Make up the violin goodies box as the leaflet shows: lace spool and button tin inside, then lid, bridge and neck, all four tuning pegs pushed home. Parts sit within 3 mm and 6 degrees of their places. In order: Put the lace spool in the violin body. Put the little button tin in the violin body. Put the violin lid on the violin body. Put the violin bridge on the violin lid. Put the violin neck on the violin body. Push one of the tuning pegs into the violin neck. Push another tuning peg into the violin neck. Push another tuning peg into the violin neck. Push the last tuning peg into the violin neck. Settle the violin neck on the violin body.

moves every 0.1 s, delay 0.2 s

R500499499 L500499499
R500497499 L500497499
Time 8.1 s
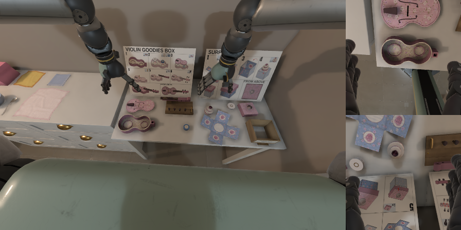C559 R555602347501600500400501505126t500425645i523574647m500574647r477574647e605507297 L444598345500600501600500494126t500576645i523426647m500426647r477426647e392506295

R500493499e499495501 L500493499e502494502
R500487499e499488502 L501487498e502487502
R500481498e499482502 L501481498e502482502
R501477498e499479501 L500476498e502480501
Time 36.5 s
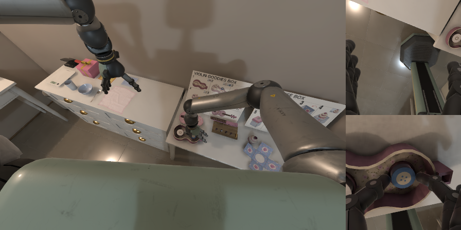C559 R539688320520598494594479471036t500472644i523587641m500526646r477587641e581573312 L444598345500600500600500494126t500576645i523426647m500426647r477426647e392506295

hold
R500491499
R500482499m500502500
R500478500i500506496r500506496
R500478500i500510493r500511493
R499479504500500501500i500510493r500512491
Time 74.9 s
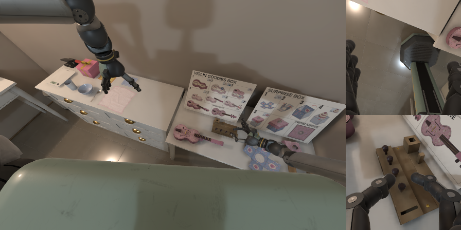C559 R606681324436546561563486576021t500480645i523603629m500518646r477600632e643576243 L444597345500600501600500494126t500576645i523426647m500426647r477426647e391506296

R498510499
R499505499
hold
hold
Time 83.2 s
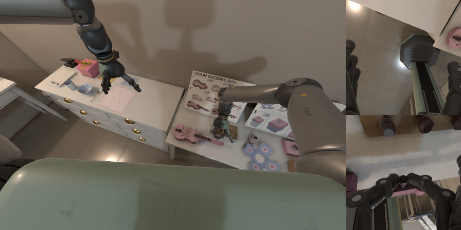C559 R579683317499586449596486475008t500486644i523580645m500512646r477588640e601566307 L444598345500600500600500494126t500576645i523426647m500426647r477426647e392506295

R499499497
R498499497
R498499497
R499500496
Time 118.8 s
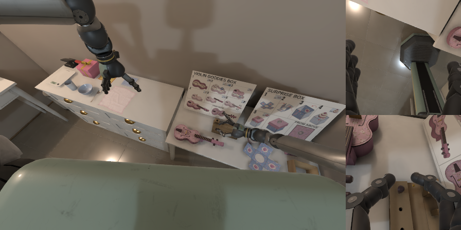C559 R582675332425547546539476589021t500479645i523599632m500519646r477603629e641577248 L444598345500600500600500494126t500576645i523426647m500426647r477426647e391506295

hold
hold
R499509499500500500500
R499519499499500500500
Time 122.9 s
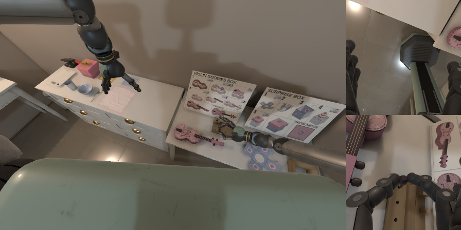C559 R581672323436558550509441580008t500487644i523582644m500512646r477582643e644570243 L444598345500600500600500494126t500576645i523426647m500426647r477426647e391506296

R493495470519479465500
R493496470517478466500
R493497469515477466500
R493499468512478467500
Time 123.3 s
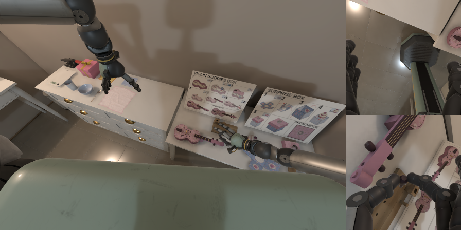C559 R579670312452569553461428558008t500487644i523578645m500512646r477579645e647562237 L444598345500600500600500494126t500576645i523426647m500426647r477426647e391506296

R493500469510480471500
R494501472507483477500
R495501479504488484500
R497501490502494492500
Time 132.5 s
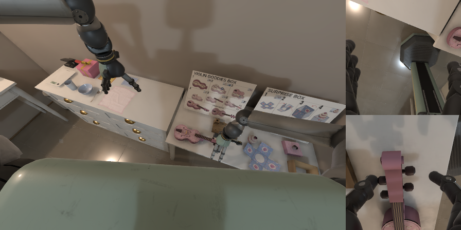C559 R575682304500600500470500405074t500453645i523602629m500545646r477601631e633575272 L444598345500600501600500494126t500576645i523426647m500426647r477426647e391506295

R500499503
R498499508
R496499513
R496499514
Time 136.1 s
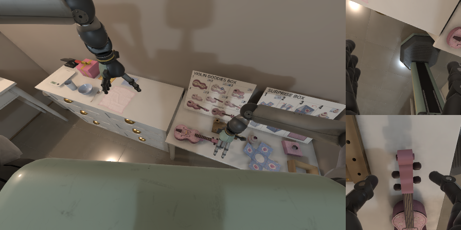C559 R578675309499600501470500405074t500453645i523602629m500545646r477601631e635572271 L444598345500600501600500494126t500576645i523426647m500426647r477426647e391506295

R496495500
hold
hold
R488504503499500500500t500504500m500496500r500502498
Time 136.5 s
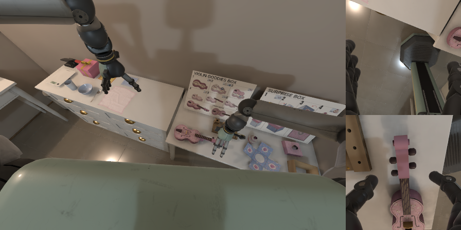C559 R574670308500600500470500405074t500453645i523602629m500545646r477601631e634571274 L444598345500600500600500494126t500576645i523426647m500426647r477426647e392506295

R476510506498500500500t500508500m500493500
R473512507497500500500t500511500m500490500e478511525
R476513507497500501500t500512500m500489500
R482515505498500501500t500512500m500488500
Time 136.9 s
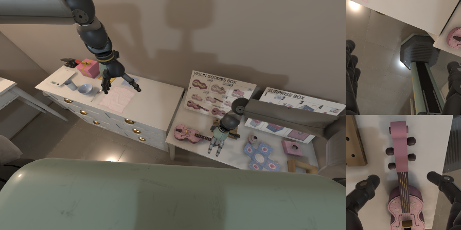C559 R568673310499600498470498405065t500457645i523602629m500541646r477600631e629574279 L444598345500600501600500494126t500576645i523426647m500426647r477426647e391506296

R489516501t500512500m500488500
R495515500t500501500m500498500
R499512500500500500500t500506499i500498502m500491498r500501499
R500507499t500502500i500501500m500498500r500503497
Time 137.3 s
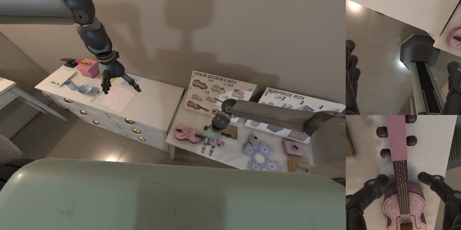C559 R561679312499600495470495405039t500470645i523602629m500527646r477600632e623578285 L444598345500600500600500494126t500576645i523426647m500426647r477426647e392506295

Rt500505500m500496500r500503497
Rt500502500i500501500r500503497
Rt500507499i500496504m500490498r500501499
Rt500502500i500499501m500499500r500503497
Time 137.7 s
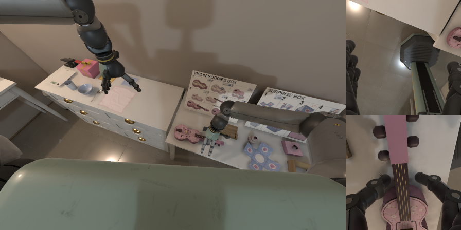C559 R561682312499600495470495405033t500473645i523603629m500524646r477599632e621580285 L444598345500600501600500494126t500576645i523426647m500426647r477426647e392506295

Rt500504501m500497501
Rt500503501i500502498m500498502
Rt500504501m500497501
Rt500505500m500495500
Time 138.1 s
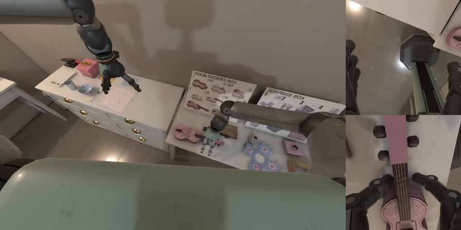C559 R561682312499600495470495405025t500477645i523602630m500520646r477599633e621580285 L444598345500600501600500494126t500576645i523426647m500426647r477426647e392506295

Rt500506500
Rt500503499i500501499m500496499r500503497
Ri500499500m500497499r500501499
R500499499t500503499m500495499
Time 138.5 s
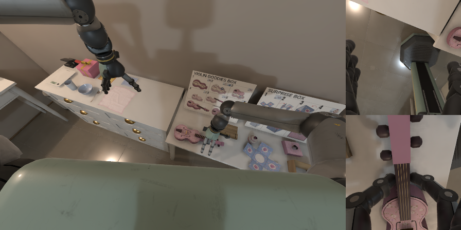C559 R561682312499600495470495405016t500482645i523600631m500516647r477599633e621580285 L444598345500600501600500494126t500576645i523426647m500426647r477426647e392506295

R500498499r500501499
R500498499499500500500i500502498
R500498500i500503498
Rr500502498
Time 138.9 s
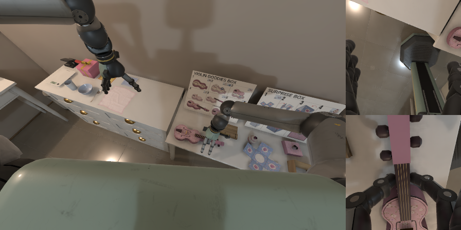C559 R561682312499600495470494405015t500482645i523595635m500515647r477596635e621580285 L444598345500600501600500494126t500576645i523426647m500426647r477426647e392506295

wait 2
Rt500501499i500501500m500498499r500502498
Rt500499500i500499501m500499500r500501499
Rm500501500
Rt500499500m500501500r500503498
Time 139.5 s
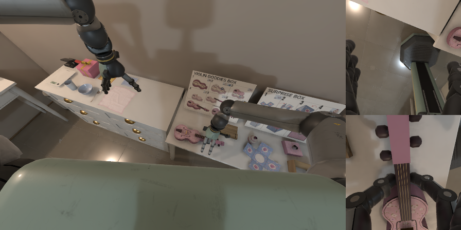C559 R561682313499600494470494405015t500482645i523597634m500515647r477593637e621580285 L444598345500600501600500494126t500576645i523426647m500426647r477426647e391506295

Rt500499500m500502500
Rt500498500
Rt500495500m500505500
Rt500496500i500503497m500505500r500505496
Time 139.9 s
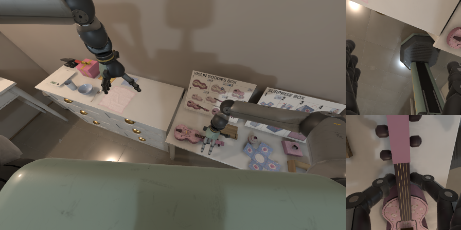C559 R561682313499600494470494405018t500480645i523596635m500517647r477594636e621580285 L444598345500600501600500494126t500576645i523426647m500426647r477426647e392506295

Rt500498500i500505496r500506495
hold
Ri500506494r500504497
Ri500504496
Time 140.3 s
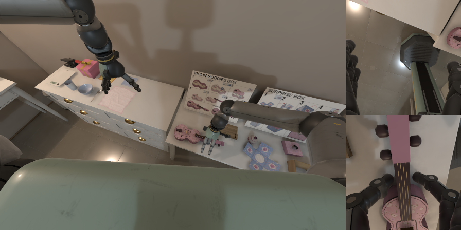C559 R561682313499600494470494405027t500477645i523597634m500521647r477599632e621580285 L444598345500600501600500494126t500576645i523426647m500426647r477426647e392506295

Ri500503497r500502498
Ri500504496
Ri500504496r500503497
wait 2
R500493499t500498500m500502500
R500486499t500494500m500506500
R501482499t500491500i500504496m500509500
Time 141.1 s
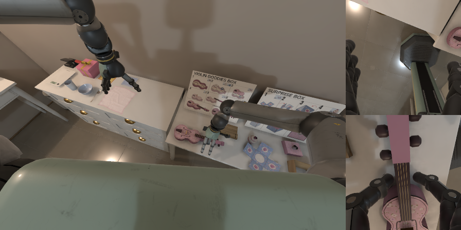C559 R561682313499600494470494405027t500477645i523599633m500522647r477600631e621580285 L444598345500600501600500494126t500576645i523426647m500426647r477426647e392506295

R503480498501500500500t500489499m500511499e505485503
R508473496t500488499m500511499e511476501
R515467494502500500500t500488500m500512500e515469497
R521465492503500499500t500487500i500504496m500512500e519469490
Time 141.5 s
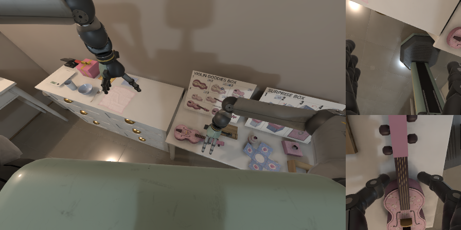C559 R561675312499600495470494405043t500469645i523599633m500530647r477600631e623576286 L444598345500600500600500494126t500576645i523426647m500426647r477426647e392506295

R523467491503500499500t500487500m500512500e520469486
R522472491502500499500t500489500m500510500e516474486
R518479493e512480488
R509489496i500504496e506490494
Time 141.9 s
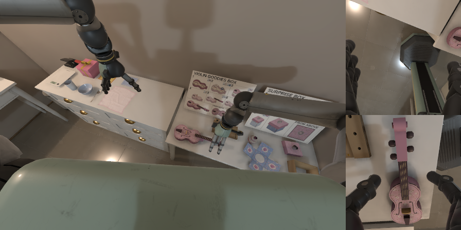C559 R570660310499600499470499405070t500456645i523598633m500544647r477600631e632562281 L444598345500600500600500494126t500576645i523426647m500426647r477426647e391506295

R502496499e500498500
hold
Rt500499500
Ri500506494
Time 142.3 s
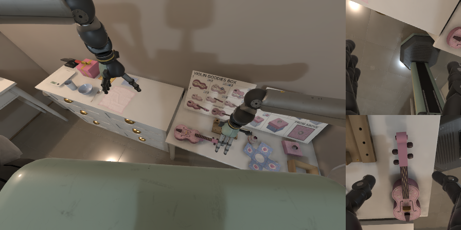C559 R574655308500600500470500405083t500449645i523598633m500550647r477600631e635557278 L444598345500600501600500494126t500576645i523426647m500426647r477426647e391506296

hold
Ri500504496
Ri500504496
hold
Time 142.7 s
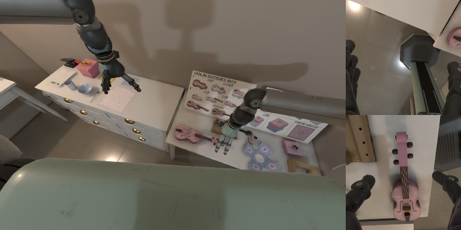C559 R574655308500600499470499405084t500448645i523599632m500550647r477600631e635557278 L444598345500600500600500494126t500576645i523426647m500426647r477426647e391506295

Ri500504496
hold
hold
hold
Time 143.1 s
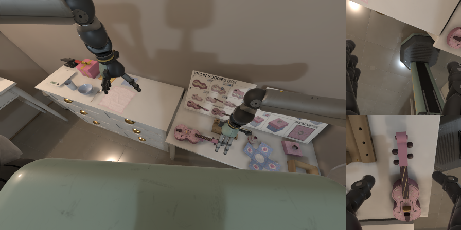C559 R574655308500600499470499405084t500448645i523598633m500550647r477600631e635557278 L444598345500600501600500494126t500576645i523426647m500426647r477426647e391506295

Ri500504496
hold
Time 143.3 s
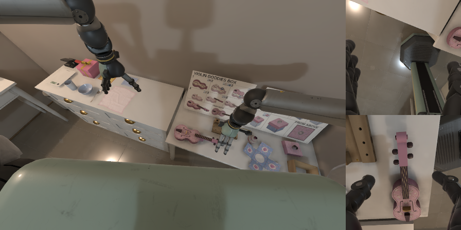C559 R574655308500600499470499405084t500448645i523598633m500550647r477600631e635557278 L444598345500600501600500494126t500576645i523426647m500426647r477426647e391506295

hold
hold
Ri500504496
hold
hold
hold
Ri500504496
hold
hold
hold
Ri500504496
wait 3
Ri500504497
hold
hold
Ri500504496
done
